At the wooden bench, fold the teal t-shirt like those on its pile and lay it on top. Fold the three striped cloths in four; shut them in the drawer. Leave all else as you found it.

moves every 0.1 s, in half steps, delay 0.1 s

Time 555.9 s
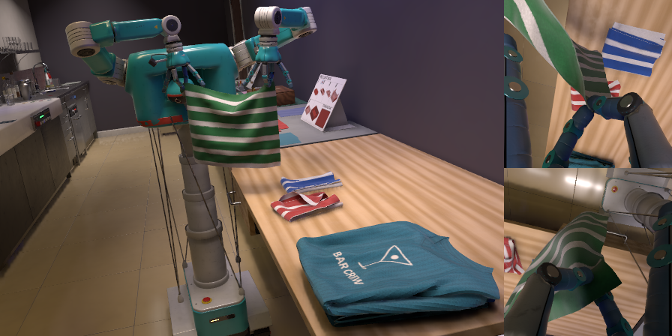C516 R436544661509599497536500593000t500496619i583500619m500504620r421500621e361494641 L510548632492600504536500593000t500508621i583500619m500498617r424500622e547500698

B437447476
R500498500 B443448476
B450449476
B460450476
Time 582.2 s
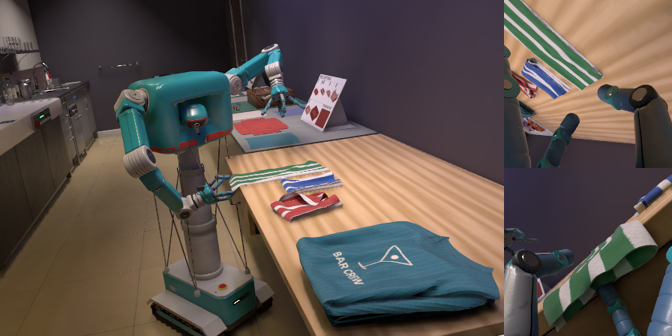C516 R466643675592466517534594506038t500474623i595500609m500526623r404500608e391601634 L527593749510583445485556582030t500522623i592500612m500478623r404500609e524535849

R498494499t500505499i499500501m500494498r501500501
Rt500499501i501500499m500502501r499500499
Rr499500499
hold
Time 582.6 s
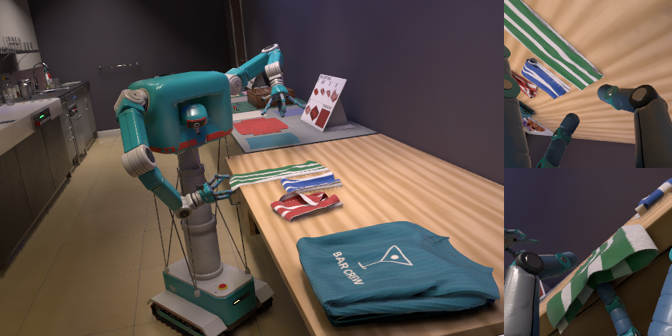C516 R465642675592466517534594506032t500477623i596500609m500522622r404500609e390600633 L527593749510583445485556582030t500522623i592500612m500478623r404500609e524535849

hold
hold
hold
R503498504500500504500t500503499m500497499
R505498503499500506500t500509497i499500501m500488496r502500502
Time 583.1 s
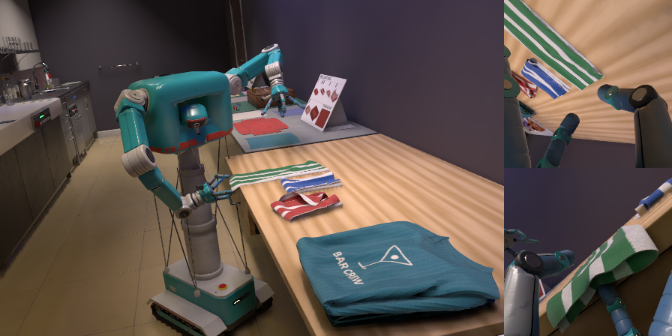C516 R465642675592466517533594506036t500475623i596500608m500525623r404500608e390600633 L527593749510583445485556582030t500522623i592500612m500478623r404500609e524535849

R506496501498500508500t500505500i500500501m500495500r500500501
R506496501498500508500t500503501m500497501
R505498503498500508500t500502501m500499502
R505498503498500508500t500504500m500497500
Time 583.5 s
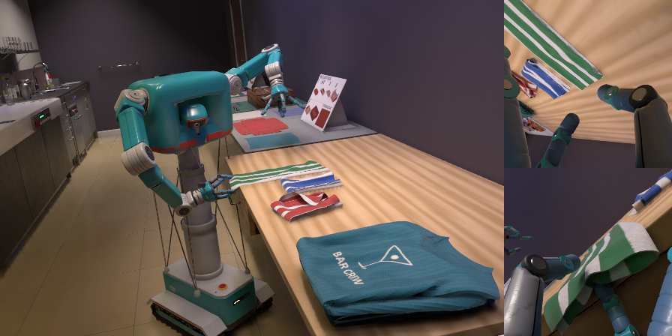C516 R467642675594472518528596505024t500481623i596500608m500519623r404500609e391598632 L527593749510583445485556582030t500522623i592500612m500478623r404500609e524535849

R504498500499500506500t500505500m500495500r499500499
Rt500503499m500497499
Rt500509496i499500501m500486494r500500499
Rt500503500i500500499m500497500r498500498
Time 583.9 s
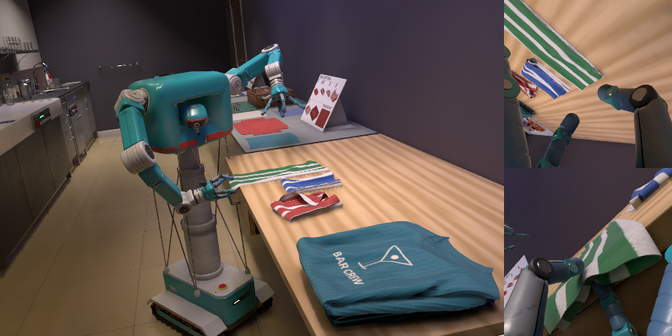C516 R468642675595475518524597504016t500486623i596500609m500515623r406500610e391597631 L527593749510583445485556582030t500522623i592500612m500478623r404500609e524535849

Rt500502501m500498501
Rt500498502m500503502
Rt500510494i500500499m500485491r499500499
Rt500520486i499500501m500471478r501500501
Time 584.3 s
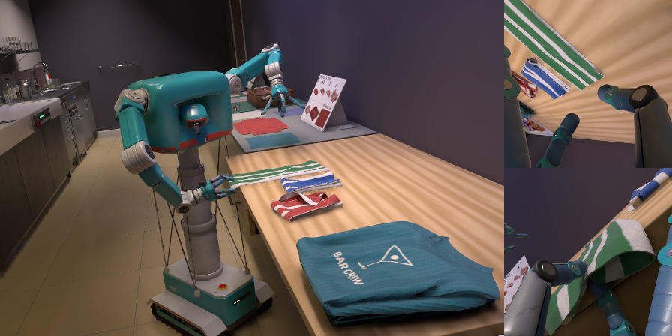C516 R468642675595475518524597504008t500489623i593500611m500511622r406500611e391597631 L527593749510583445485556582030t500522623i592500612m500478623r404500609e524535849

Rt500525480i497500503m500466469r504500503
Rt500523482i496500503m500469471r505500504
Ri495500504r505500504
Ri496500503r506500504
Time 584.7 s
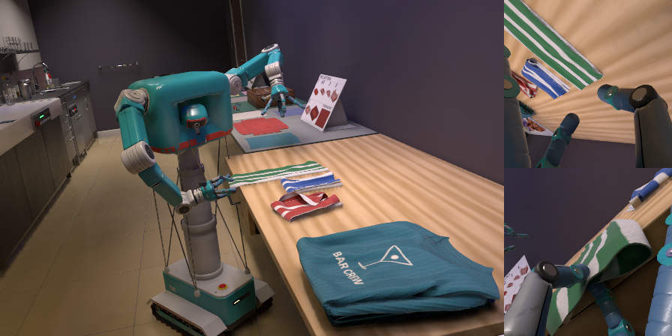C516 R468642675595475518524597504000t500493620i589500615m500506620r410500614e391597631 L527593749510583445485556582030t500522623i592500612m500478623r404500609e524535849

Ri496500503r504500503
hold
Rr502500501
Rr501500500
hold
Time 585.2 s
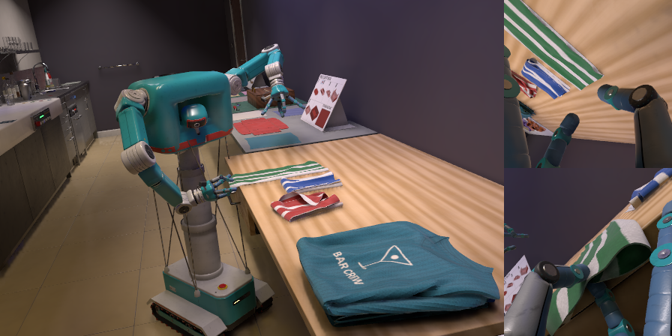C516 R468642675595475518524597504000t500493620i585500618m500506620r415500618e391597631 L527593749510583445485556582030t500522623i592500612m500478623r404500609e524535849

Rr503500501
Rr505500503
Rr506500503
Rr505500503
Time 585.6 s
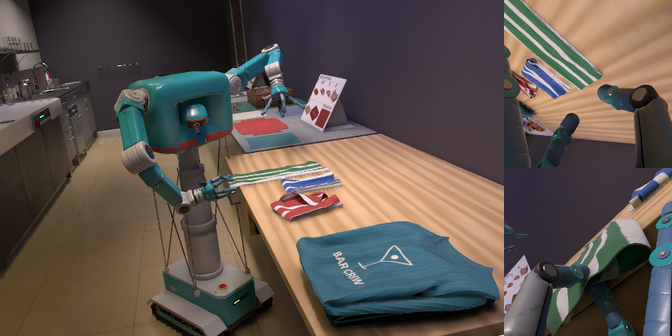C516 R468642675595475518524597504000t500493620i584500618m500506620r419500620e391597631 L527593749510583445485556582030t500522623i592500612m500478623r404500609e524535849

hold
Rr503500501
Rr501500500
R501496503e487506500
Rr501500500e459518501
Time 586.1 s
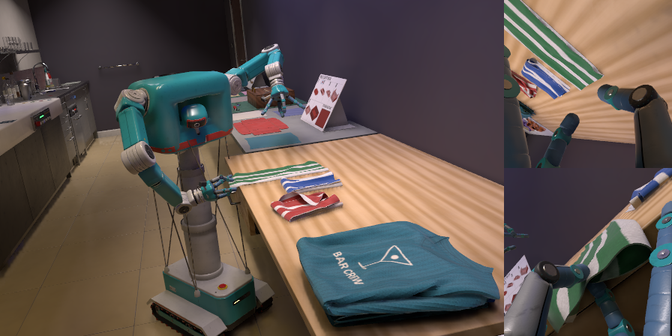C516 R468642675595475518524597504000t500493620i584500618m500506620r424500622e391597631 L527593749510583445485556582030t500522623i592500612m500478623r404500609e524535849

Re441528505
Re436530509
Re440530516
Re442530519
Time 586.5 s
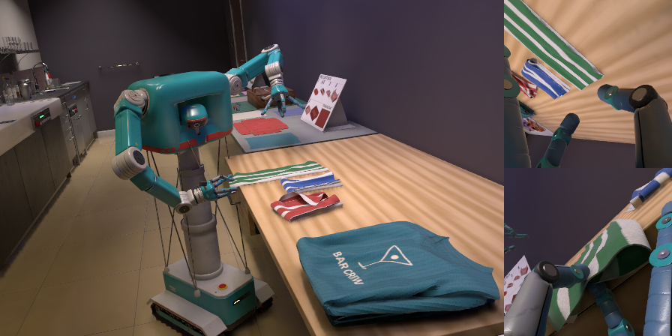C516 R468642676595475517524597505000t500493620i584500618m500506620r425500622e380602632 L527593749510583445485556582030t500522623i592500612m500478623r404500609e524535850

Re445532523
Re448532525
Re451532528
R499498502500498500500e454530532
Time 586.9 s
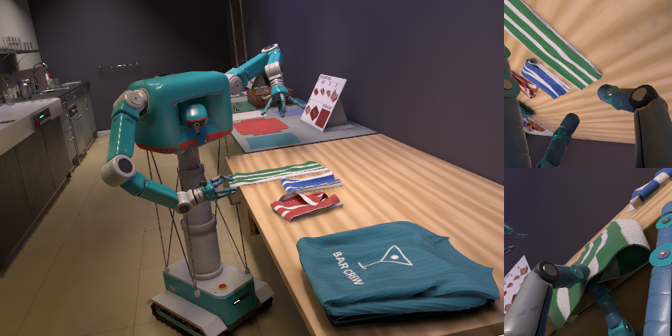C516 R468642675595475517524597505000t500493620i584500618m500506620r425500622e368609637 L527593749510583445485556582030t500522623i592500612m500478623r404500609e524535849

Re459530535
Re463530537
R499494502499500502500e467520528
R497486501499500506500
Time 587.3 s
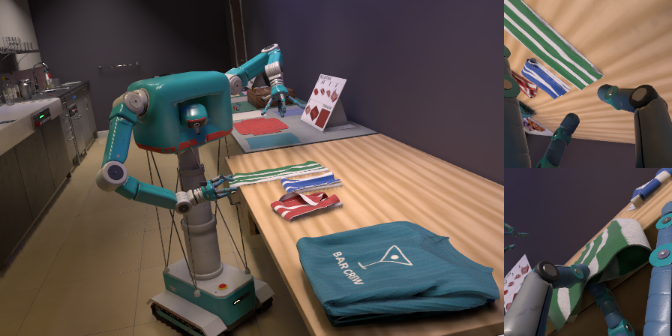C516 R468642675595476518524597505000t500493620i584500618m500506619r425500622e359616644 L527593749510583445485556582030t500522623i592500612m500478623r404500609e524535849

R498480499498500512500
R500476500496500516500e470492502
R500472500497500519500e467496507
R500470500496502520500e466496509
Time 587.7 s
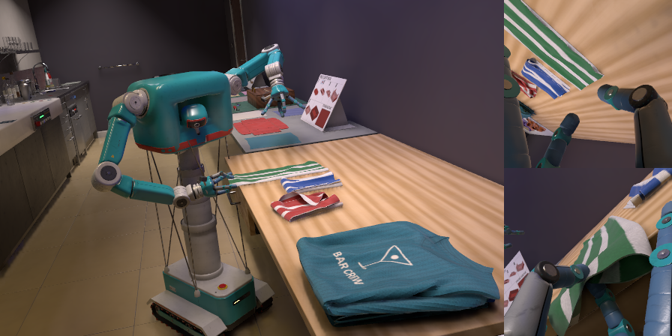C516 R468639675597484518516599503000t500493620i584500618m500506620r425500622e353615646 L527593749510583445485556582030t500522623i592500612m500478623r404500609e524535849

R502472501495500522500e467504519
R501472503497500523500
R503470506496498520500
R503470506497496519500e481568617
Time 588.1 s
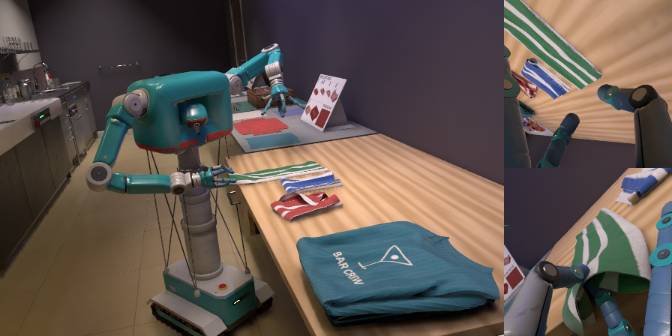C516 R468634675598501518499600500000t500493620i584500618m500506620r425500622e345617652 L527593749510583445485556582030t500522623i592500612m500478623r404500609e524534849

R504474502496498520500e504560604
R507478499495500522500e522540570
R512478499497500523500
R512478502497500523500
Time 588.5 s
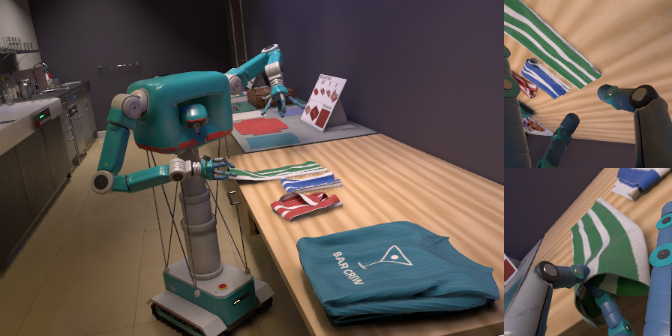C516 R469629676597516519484599497000t500493620i584500618m500506620r425500622e345630672 L527593749510583445485556582030t500522623i592500612m500478623r404500609e524535849

R514478503497498523500
R516476504498498521500
R516476504496498520500
R518476505495498522500
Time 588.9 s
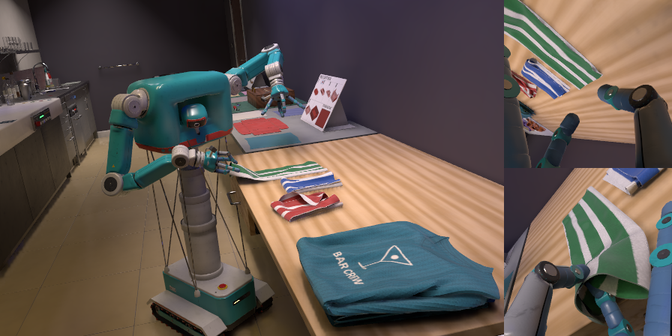C516 R472625676593531520470595495000t500493620i584500618m500506620r425500622e354633674 L527593749510583445485556582030t500522623i592500612m500478623r404500609e524534849

R518474505497498523500
R516476504498500521500e558490458
R516474504495500522500e557482451
R518474505493498521500e564478457
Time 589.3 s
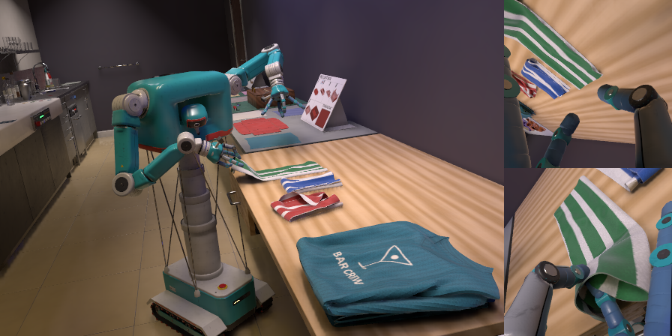C516 R476620677586548519453588492000t500493620i584500618m500507620r425500622e367632667 L527593749510583445485556582030t500522623i592500612m500478623r404500609e524535849

R520472506495498522500
R520474506495500522500m500468470
R522472505496500520500
R525472504496500520500
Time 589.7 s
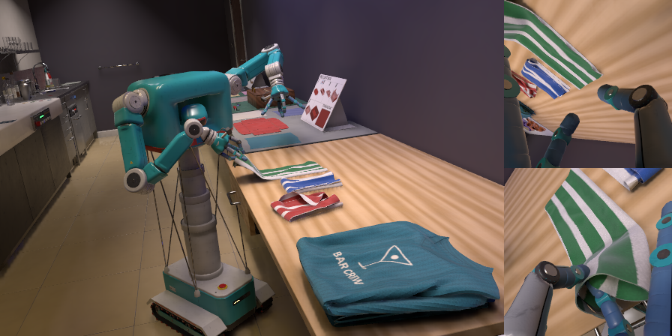C516 R479615678577562517439578488000t500494620i584500618m500507620r425500622e382627659 L527593749510583445485556582030t500522623i592500612m500478623r404500609e524534849

R524472506495498522500
R524474506495498522500
R526476507496498520500
R528476508494500520500e564446473
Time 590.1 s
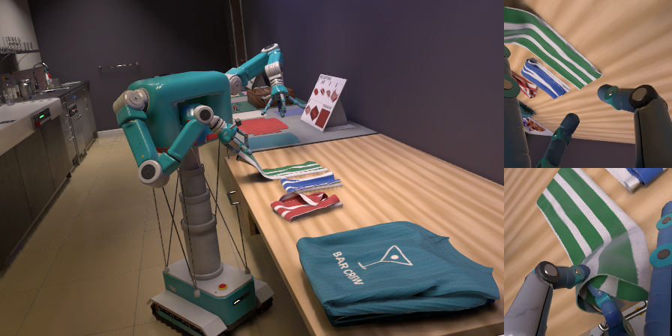C516 R484610679565574515427567485000t500494620i584500618m500507620r425500622e398619654 L527593749510583445485556582030t500522623i592500612m500478623r404500609e524534849

R528478508493500521500e557436465
R527480505495500522500e554432467
R527482505496500520500e552434475
R528482506496500520500e550434483
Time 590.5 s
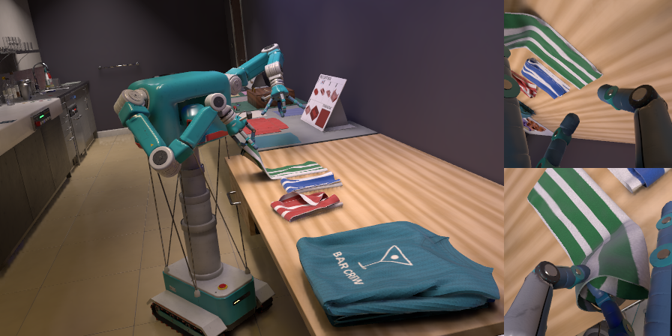C516 R490606681553584511418554482000t500494620i584500618m500507621r425500622e411606648 L527593749510583445485556582030t500522623i592500612m500478623r404500609e524534849

R530482507495500522500e549432489
R532484508496500520500e548430494
R534486509496500520500e546432499
R534486509498500521500e546432506
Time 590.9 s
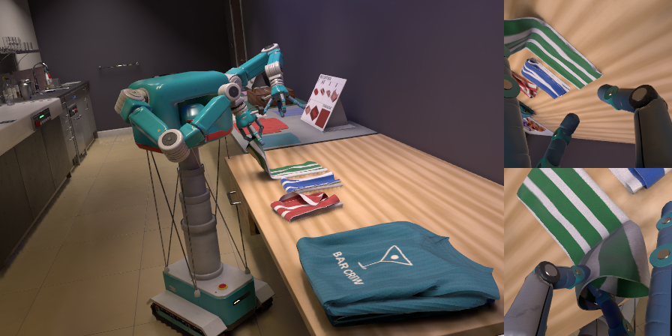C516 R496603682540591508411541480000t500494620i584500618m500507621r425500622e422591645 L527592749510583445485556582030t500522623i592500612m500478623r404500609e524534849

R534486509496498520500e545432513
R536486510496498520500e546432520
R534488509496500520500m500467469e544440528
R532490508495500518500e540448532
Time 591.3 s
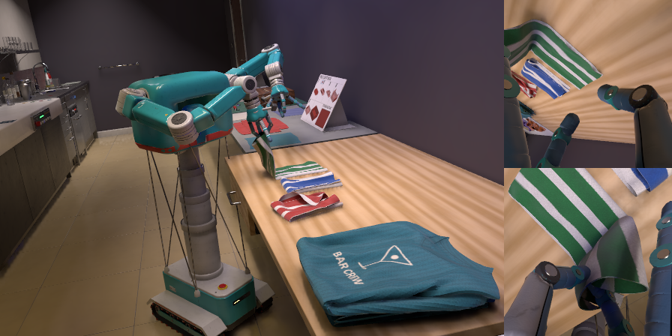C516 R504600684523597505405523479000t500494620i584500618m500507621r425500622e432576648 L527593749510583445485556582030t500522623i592500612m500478623r404500609e524535849

R526492507497500514500e532458530
R518492505497500510500e522468523
R510494503499500506500e513480514
R504496502e504492505
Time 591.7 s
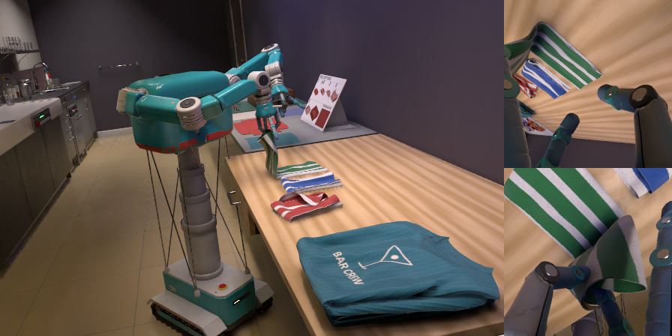C516 R509599685512599503403512478000t500494620i584500618m500507621r425500622e439566654 L527593749510583445485556582030t500522623i592500612m500478623r404500609e524534849

hold
hold
hold
hold
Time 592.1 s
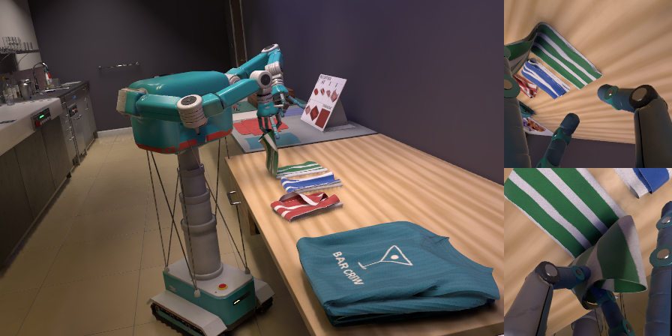C516 R510599685510599503403510478000t500494620i584500618m500507621r425500622e440565655 L527593749510583445485556582030t500522623i592500612m500478623r404500609e524535849

hold
hold
hold
hold
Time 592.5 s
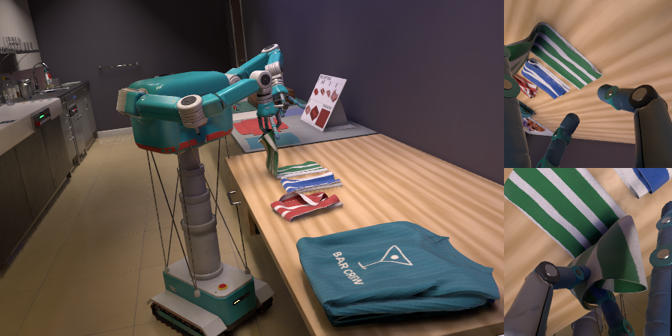C516 R510599685510599503403511478000t500494620i584500618m500507621r425500622e440565655 L527593749510583445485556582030t500522623i592500612m500478623r404500609e524535849

hold
R498498499
Le497496501 B500500502
L498498504 B500500503
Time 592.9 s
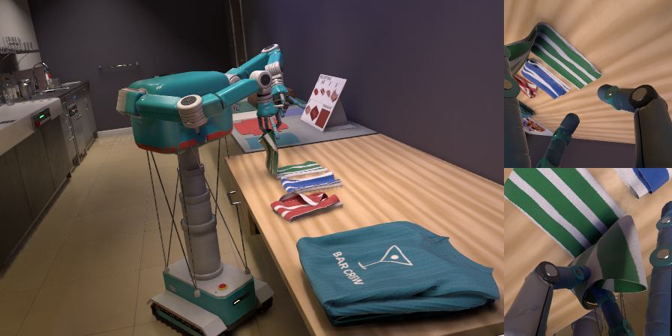C516 R510599685510599503403511478000t500494620i584500618m500507621r425500622e440565655 L527593749510583445485556582030t500522623i592500612m500478623r404500609e524535849

R497496501 L499498506500498500500e499508506 B500500505
R496496498500502500500 L501496507e498508508 B500500508
L497498510500498500500e496508507 B501500509
R494496499 L497496510e496508507 B501501510
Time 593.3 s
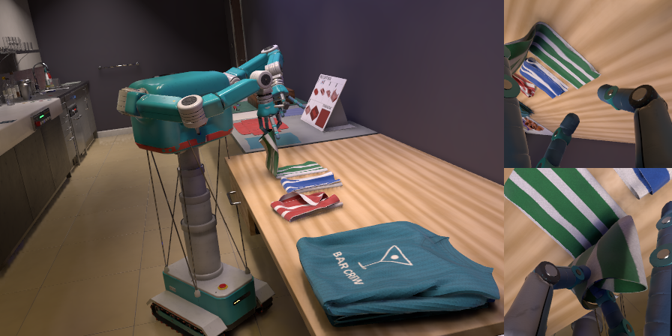C516 R510599685510599503403511478000t500494620i584500618m500507621r425500622e440565655 L528593751511583445484556581030t500522623i592500612m500478623r404500609e523536851

R493498496500502500500 B500501510
R490498493500504500500 L500498504500498500500 B500501511
R489498492498504499500 L499498506 B501502512
R489496490500504500500 B501502512
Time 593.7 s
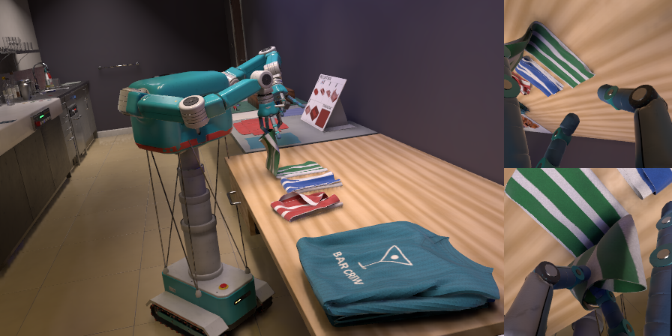C516 R511599686510599503403511477000t500494620i584500618m500507621r425500622e442566654 L527593755513583446481556581030t500522623i592500612m500478623r404500609e519537855

R489498487500504500500 L500496504 B500503512
R486496488500504500500 L499496506 B500503514
R486496488500506500500 L498496508e495502504 B501504515
R487498486500506500500 L501498507e494498503 B501504516
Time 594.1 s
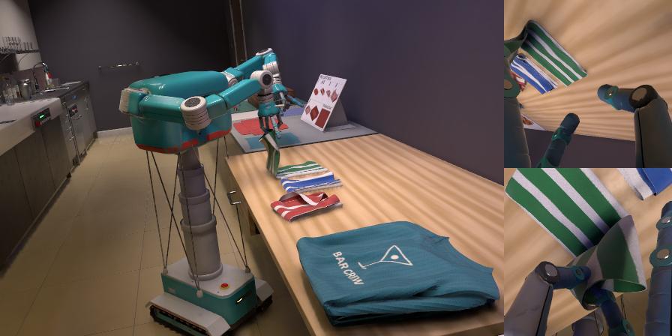C516 R511599687511599503403511476000t500494620i584500618m500507621r425500622e444566651 L527592759515583446477556580030t500522623i592500612m500478623r404500609e515540860

R486498484499506502500 L502498505500498500500 B501505516
R483496484499506502500 L500498504 B501506517
R483496484500506500500 L501496507 B501506517
R483498482500506500500 L501498507 B501507518
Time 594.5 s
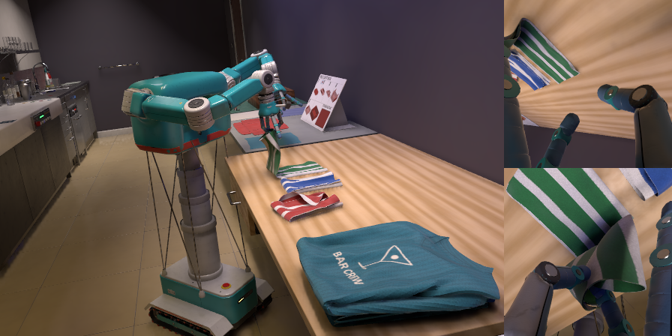C516 R512599687510599502403510476000t500494620i584500618m500507621r425500622e447567649 L527593765519583447472556578030t500522623i592500612m500478623r404500609e508540865

R481496481500506500500 L499498506 B501508520
R480496483500508500500 L501498507 B501509520
R481498481500508500500 L501496507 B501510520
R480498478500508500500 L499498506500498500500 B501510521
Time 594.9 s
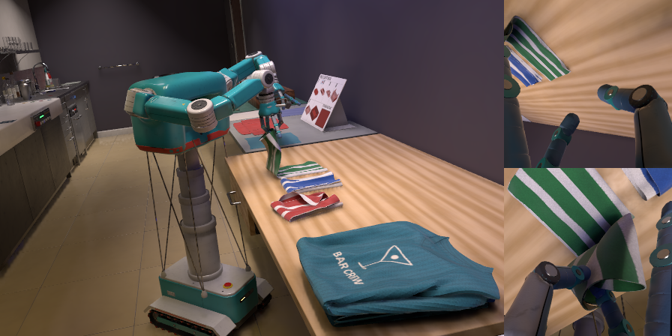C516 R512599688510599503404510475000t500494620i584500618m500507621r425500622e450569645 L527593772521583448468556577030t500522623i592500612m500478623r404500609e501542871

R478498477500508500500 L500498504 B501511522
R478498477500508500500 L500498504 B501512522
R477496474500508500500 L500496504 B501513521
R477496474499510502500 L500496504e500516504 B501514522
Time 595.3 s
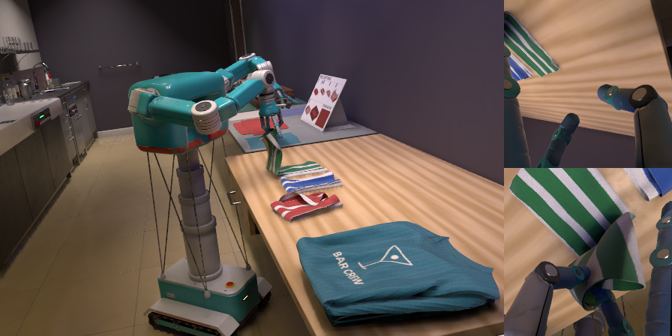C516 R512599688511599503404511475000t500494620i584500618m500507621r425500622e454570642 L525593780525583450462556574030t500522623i592500612m500478623r404500609e492544876

R476498474499510502500 L499498506e500520504 B501514523
R476498476500508500500 L501498507e498516504 B500515523
R475496475500510500500 Le498512504 B500516523
R475496475500510500500 L499496506 B500517526
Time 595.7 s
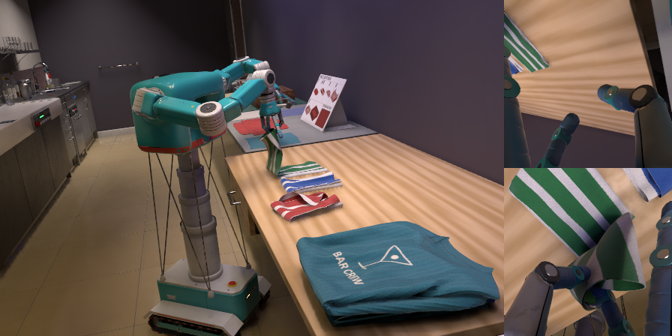C516 R512599688510599503404511475000t500494620i584500618m500507621r425500622e457571638 L524593788529583452457556571030t500522623i592500612m500478623r404500609e483547881

R476496476500508500500 L498498508500498500500 B501518524
R476498472500510500500 L502498505e501520503 B501519524
R475500471499510502500 Le505528503 B500520521
R473498470499510502500 L502498501500502500500e506526501 B499521522
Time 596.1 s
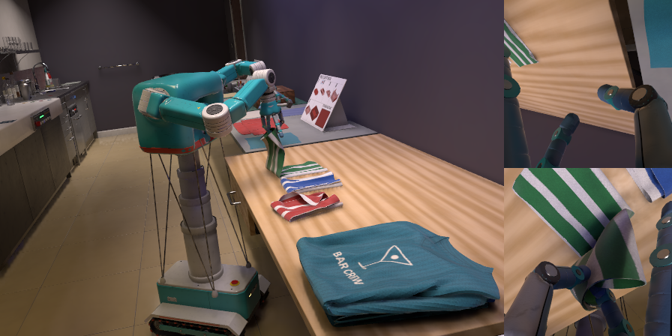C516 R513599689510599503404511474000t500494620i584500618m500507621r425500622e463573635 L521593797533583455451556567030t500522623i592500612m500478623r404500609e472551886

R471496473500510500500 L497498505e501522503 B499521526
R475496478500510500500 L497498510500498500500e493516505 B500522527
R478498477500508500500 L500498509e495514502 B500523525
R476500472499510502500 L503498504500500500500e500512500 B500524521
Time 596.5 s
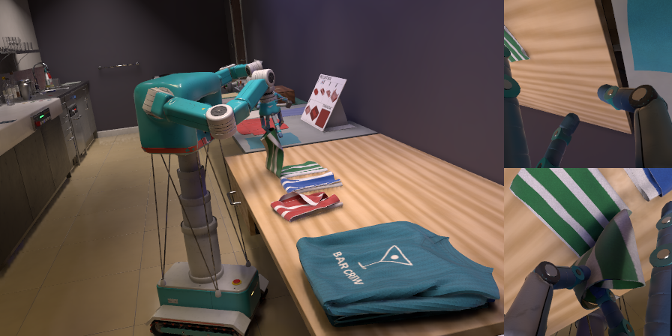C516 R513599689510599503404511474000t500494620i584500618m500507621r425500622e468574632 L518592805536583457446556563030t500522623i592500612m500478623r404500609e462555889

R472496467500512500500 L502496496501502498500e504500500 B499525522
R470496471500510500500 L499498502e502506501 B499526522
R474496473500508500500 L500496504 B499527524
R478498477500508500500 L499498506 B499528523
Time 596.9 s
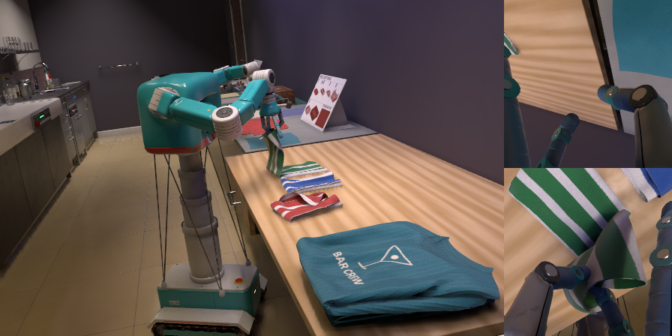C516 R513599688510599503404511475000t500494620i584500618m500507621r425500622e472575629 L515593811539583460442556559030t500522623i592500612m500478623r404500609e453557891

R477498474500510500500 L501498503 B498529521
R473496474499510502500 L499498502 B498529521
R473496474499510502500 L498496504 B498530524
R479498480500508500500 L496498507 B498531522
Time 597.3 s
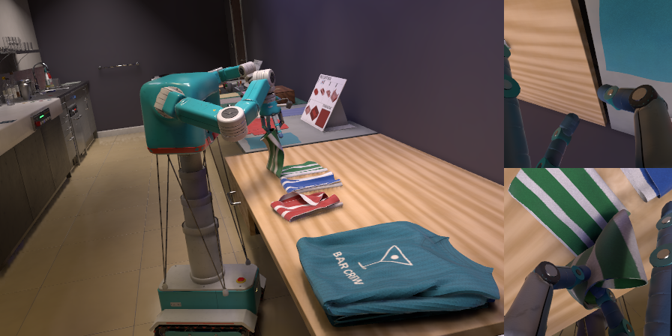C516 R513599688510599503404510475000t500494620i584500618m500507621r425500622e477575627 L512593817542583463438556555030t500522623i592500612m500478623r404500609e444558892

R480498478500508500500e481510481 L501498503 B498532520
R477498474500508500500 L502498501 B498533519
R476496476500508500500 L502496501500502500500 B498534518
R476498476500508500500 L502498501 B497534517
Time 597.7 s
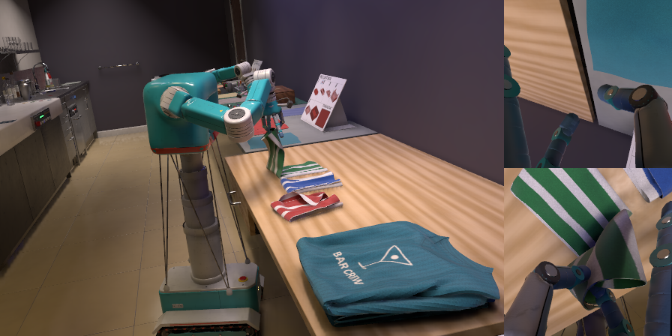C516 R513599688510599503404511475000t500494620i584500618m500507621r425500622e482576625 L508593823544583466434556551030t500522623i592500612m500478623r404500609e435559893

R477496479500508500500 B497535516
R479498480500508500500 L499496502 B497535520
R483498484499506502500 L497498505 B497536517
R484498483499506502500 L502498501 B497537514
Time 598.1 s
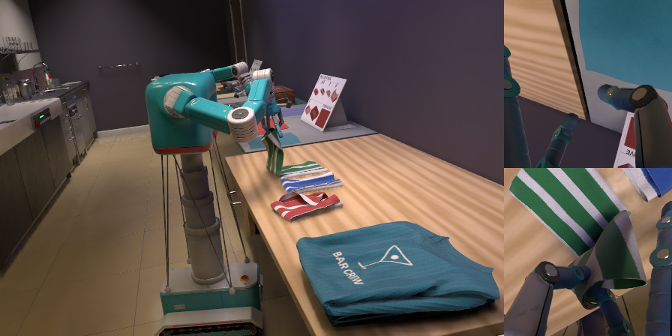C516 R513599688511599503404511475000t500494620i584500618m500507621r425500622e485576624 L504593828545583468432556548030t500522623i592500612m500478623r404500609e428559893

R481496481500506500500 L501496498 B497538514
R480496483500506500500 L500496500500502500500 B497538512
R482496483500506500500 L500498500 B496539512
R485498485500506500500 L502498501 B496540511
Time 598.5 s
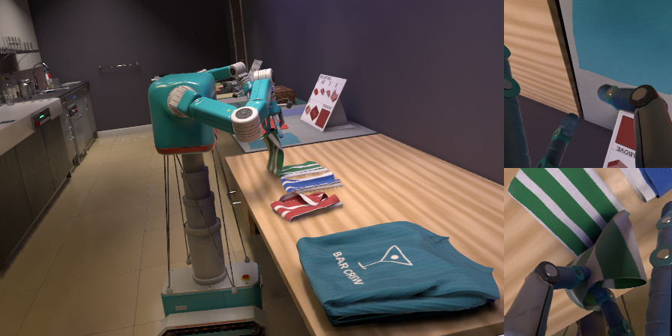C516 R513599687510599503404510476000t500494620i584500618m500507621r425500622e488576622 L502593831546583470430555545030t500522623i592500612m500478623r404500609e422559893

R486498488500506500500 B496540513
R489498492 L498498504 B496540510
R489498490500504500500 L502498501 B496541508
R486496488 B496541509
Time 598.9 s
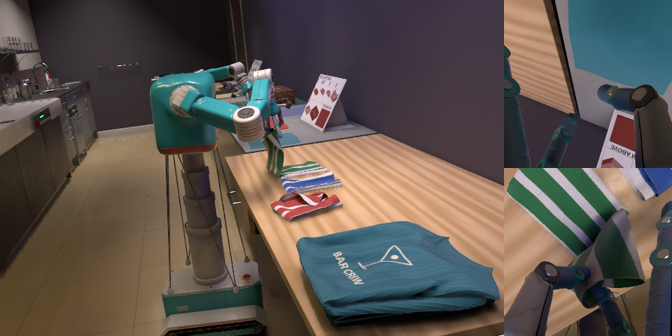C516 R513599687510599503403510476000t500494620i584500618m500507621r425500622e490576621 L501593833547583471429555543030t500522623i592500612m500478623r404500609e419558893

R487496491500504500500 L498496499500502500500 B495542506
R490498493 L501498498 B495542505
R492496494498502499500 L501498498 B495542506
L500498500 B495542505
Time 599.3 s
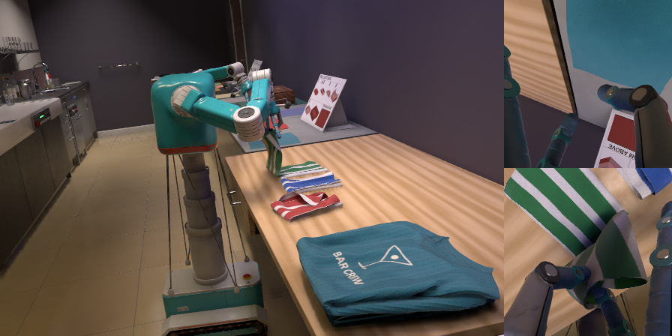C516 R512599686510599503403510477000t500494620i584500618m500507621r425500622e490575620 L500593834547583471429555543030t500522623i592500612m500478623r404500609e417557892

R495496497500502500500 L500498500
R496498498
L501496498
R498498499
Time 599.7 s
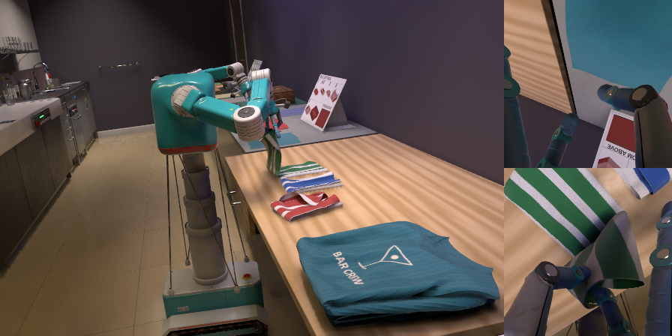C516 R511599686510599502403511478000t500494620i584500618m500507621r425500622e490575620 L500593835547583471428555542030t500522623i592500612m500478623r404500609e417557892

R496498498 L498496499501502498500
L498498499
R496496498 L501498498
hold
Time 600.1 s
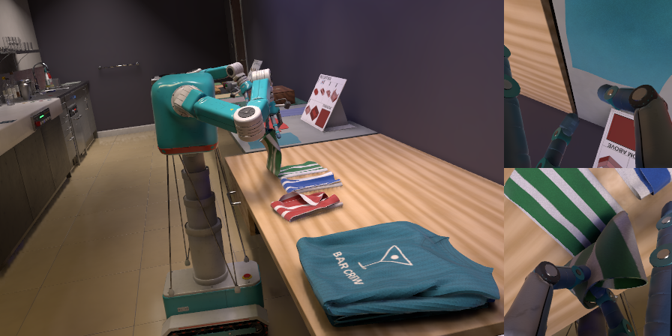C516 R511599686510599502403511478000t500494620i584500618m500507621r425500622e490575620 L499593835548583471429556543030t500522623i592500612m500478623r404500609e416557892

R498498499500502500500
L498498499
R498498499
B500500500
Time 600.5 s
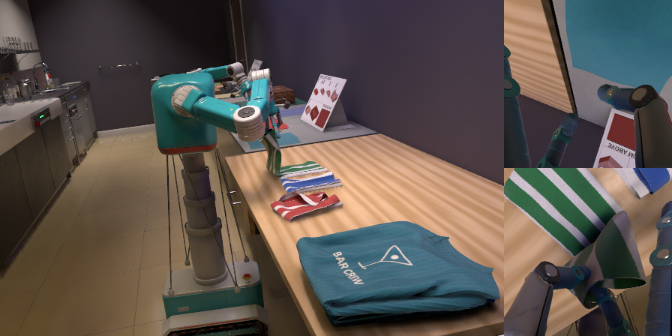C516 R511599686510599502403511478000t500494620i584500618m500507621r425500622e490575619 L500593834548583472429556543030t500522623i592500612m500478623r404500609e417556892

hold
hold
R498496504 L491496504
hold
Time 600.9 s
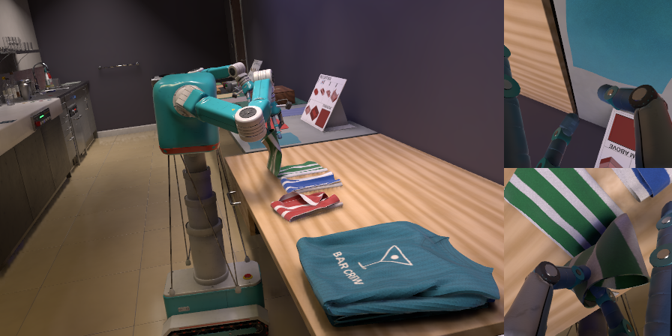C516 R512599685510599502403510479000t500494620i584500618m500507621r425500622e490575619 L502593834547583471429555543030t500522623i592500612m500478623r404500609e418556892

L500498500
hold
R498498499
L497496501
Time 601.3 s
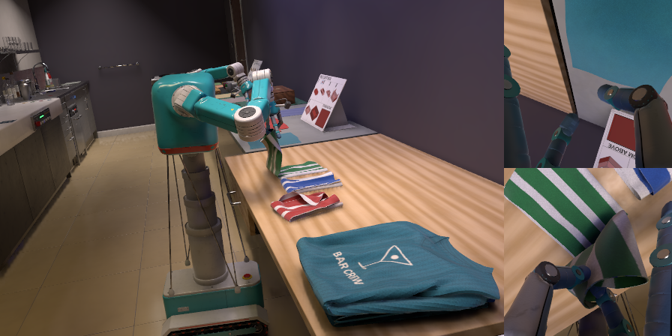C516 R512599686510599502403510478000t500494620i584500618m500507621r425500622e491575620 L500593834548583471429556543030t500522623i592500612m500478623r404500609e416557892

hold
R498498499 L503498499
hold
hold
